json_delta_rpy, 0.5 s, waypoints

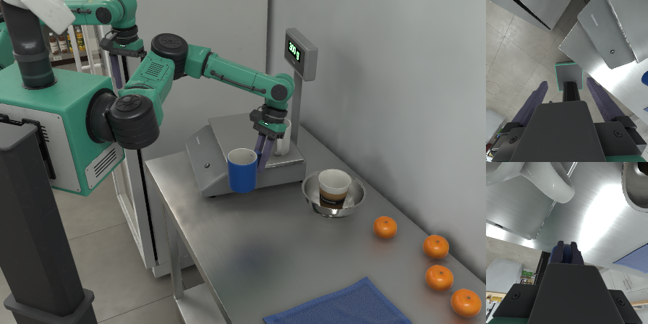R 351 -386 146, -33 16 -93, -45 -89 0, 14. L 391 3 310, 0 0 -100, 0 -100 0, 80. Camera -617 -675 878, 77 26 -58, 32 -95 0

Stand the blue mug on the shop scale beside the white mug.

{"right": {"position": {"x": 105.5, "y": 45.6, "z": 81.3}, "rotation": {"roll": 0.0, "pitch": -0.1, "yaw": 20.4}, "grip": 0.00}, "left": {"position": {"x": -0.2, "y": 0.2, "z": 0.2}, "rotation": {"roll": -0.1, "pitch": -0.1, "yaw": 0.0}}}
